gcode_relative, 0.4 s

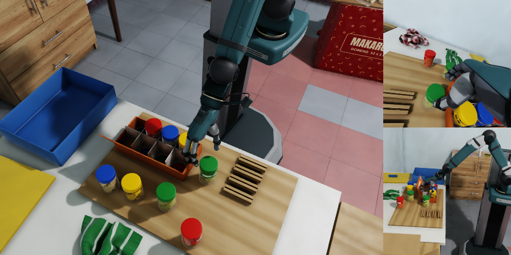R 179 -580 913, 30 -10 -95, -22 -97 4, 65, tips 15 7 124, 21 87 125, 4 87 125. Base. Camera 429 -975 1632, -37 49 -79, 79 61 0

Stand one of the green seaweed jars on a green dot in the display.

G91 G1 X9.2 Y-0.1 Z-2.8 A-0.1 B0.2 C1.1 S65.4
